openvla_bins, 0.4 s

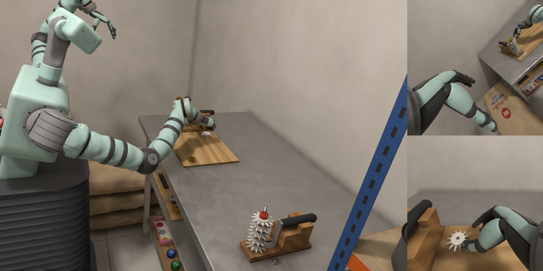R 16 -32 1371, -2 40 92, 99 15 -5, 20, tips 12 17 105, 13 62 106, 5 37 62. L -470 -464 1421, -12 90 43, -92 7 -39, 81, tips 13 10 103, 18 -89 104, 3 -89 105. Base. Camera 619, 11 -90 -43

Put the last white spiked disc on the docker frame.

129 133 153 128 126 127 63 128 128 128 128 128 128 128 128 128 128 128 128 128 128 128 255 128 128 128 128 128 128 128 128 128 128 128 128
